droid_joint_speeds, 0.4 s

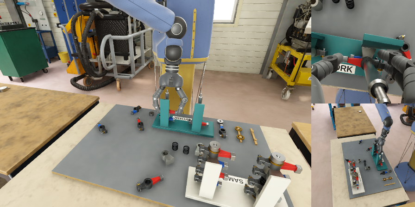R joints 111 30 -124 123 -65 -12 -82, 686 -151 104, 27 -7 -96, -18 -98 3, 79, tips 0 -53 176, 15 39 177, -15 57 178. Torso joints 689. Base. Camera 1341 -215 525, -86 0 -51, 1 100 -1

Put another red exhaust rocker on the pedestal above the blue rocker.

[0.00, 0.00, 0.00, 0.00, 0.00, 0.00, 0.00, 0.43, 0.000, -0.031, 0.000, 0.000, 0.013, 0.000, 0.000, 0.036, 0.000, 0.000, 0.000, 0.000, 0.000]
